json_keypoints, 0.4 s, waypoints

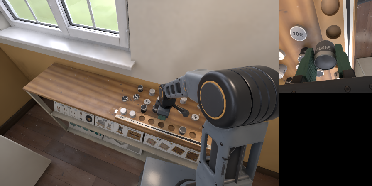R 402 158 98, 0 0 -100, -100 10 0, 35. Base. Camera 14 186 718, 62 16 -77, 25 -97 0
{"arm": {"points": [401.4, 157.4, 218.2, 429.2, 155.2, 98.3, 374.8, 160.4, 98.1]}, "base": [0.0, 0.0, 0.000]}

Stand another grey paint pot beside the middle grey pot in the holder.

{"arm": {"points": [375.1, 96.7, 211.7, 397.6, 94.4, 91.7, 353.4, 98.6, 91.6]}}
